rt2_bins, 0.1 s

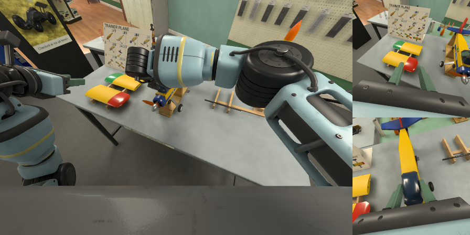R 624 51 188, 59 -26 -76, -40 -92 1, 43. L 521 348 281, 83 -6 -56, -18 -97 -17, 39. Base. Head 0 53. Camera 180 0 522, 60 0 -80, 0 -100 0

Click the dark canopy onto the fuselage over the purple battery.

0 126 128 124 128 130 128 178 128 128 128 128 128 128 165 128 128 128 128 128
